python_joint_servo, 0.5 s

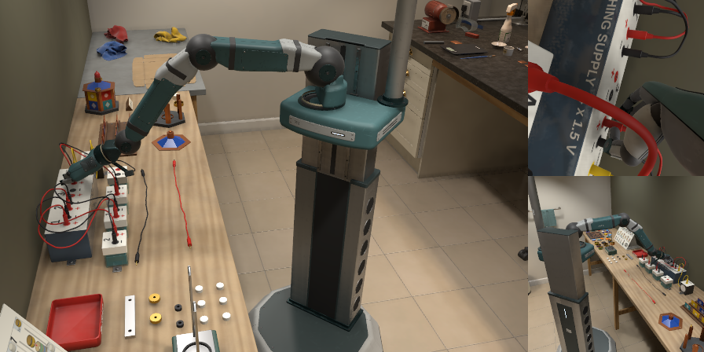R joints 52 76 69 -26 -66, 516 -618 114, -7 -80 -59, 100 -8 0, 6, tips 15 32 106, 18 61 108, 7 45 63. Torso joints 828. Base. Camera 1353 645 947, -72 -47 -50, -55 83 1
arm.servo_j([0.902, 1.325, 1.198, -0.461, -1.156])
arm.gripper.move(0.006)
arm.move_thumb(0.015, 0.032, 0.106)
arm.move_index(0.018, 0.061, 0.108)
arm.move_middle(0.007, 0.045, 0.063)
torso.move(0.828)
base.move(0.000, 0.000, 0.000)

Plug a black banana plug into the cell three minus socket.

arm.servo_j([0.891, 1.095, 1.492, -0.487, -1.104])
arm.gripper.move(0.010)
arm.move_thumb(0.017, 0.030, 0.107)
arm.move_index(0.018, 0.065, 0.108)
arm.move_middle(0.006, 0.043, 0.074)
